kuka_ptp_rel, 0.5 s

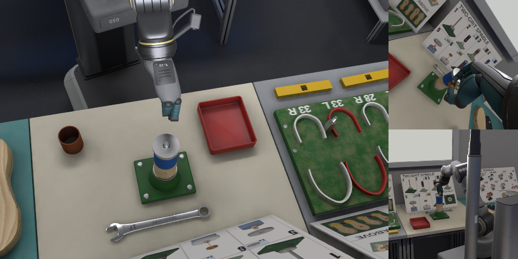R joints -19 24 -36 86 19 38 -8, 592 -73 180, 0 -1 -100, 98 -22 0, 5, tips 14 27 90, 15 50 91, 5 37 53. Torso joints 522. Camera 941 -248 824, -39 27 -88, 43 90 9

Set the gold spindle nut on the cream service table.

PTP_REL {A1 22.37, A2 1.51, A3 24.07, A4 14.19, A5 25.26, A6 -10.91, A7 -47.85}
GRIP(0.0)
